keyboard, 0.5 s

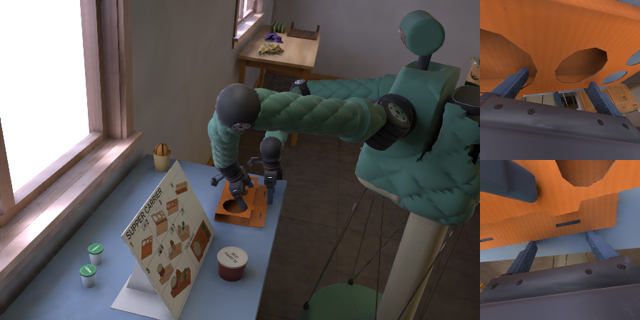R 220 954 1504, 12 99 -9, 15 7 99, 90. L 124 937 1454, 49 84 23, 12 -32 94, 110. Base. Camera 972, 5 47 88, 100 -10 0

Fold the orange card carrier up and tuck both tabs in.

R> a8 r23 w1 i3 q1 j12
